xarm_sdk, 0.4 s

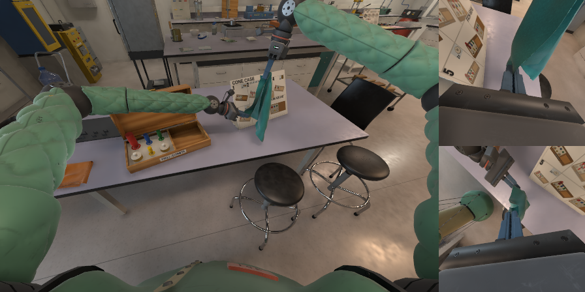R 793 -198 380, -5 20 -98, 93 -34 -12, 2. L 811 -147 167, 20 -89 -41, -97 -22 0, 2. Base. Head 0 46. Camera 146 -2 623, 69 0 -72, 0 -100 0
right.set_servo_cartesian([792.9, -198.5, 380.4, -172.9, -9.8, 69.1])
right.set_gripper_position(16)
left.set_servo_cartesian([810.7, -146.7, 167.3, 179.6, -65.6, -76.7])
left.set_gripper_position(14)
base.move(0.0, 0.0, 0.0)
head.move(-0.1, 45.7)

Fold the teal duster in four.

right.set_servo_cartesian([788.6, -204.8, 368.9, -175.9, -11.2, 85.6])
right.set_gripper_position(3)
left.set_servo_cartesian([799.4, -121.5, 170.0, 179.5, -57.3, -76.9])
left.set_gripper_position(0)
base.move(0.0, -0.2, 0.0)
